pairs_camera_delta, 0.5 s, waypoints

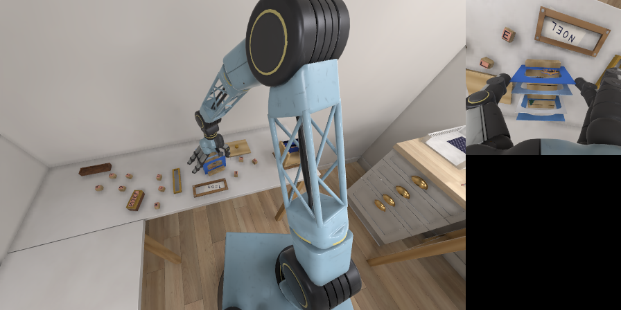R -99 23 897, 0 63 78, -89 35 -28, 128, tips 0 -78 176, 30 118 163, 0 74 179, -30 123 159. Camera 825, 0 -63 -78

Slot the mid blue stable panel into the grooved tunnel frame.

position x=+0 y=-11 z=-13 rotation rx=+0.1 ry=-0.2 rz=+0.1 grip=-2 thumb thumb_x=+0 thumb_y=+1 thumb_z=+0 index index_x=+0 index_y=+5 index_z=-5 middle middle_x=+0 middle_y=-1 middle_z=+0 ring ring_x=+0 ring_y=-1 ring_z=+0
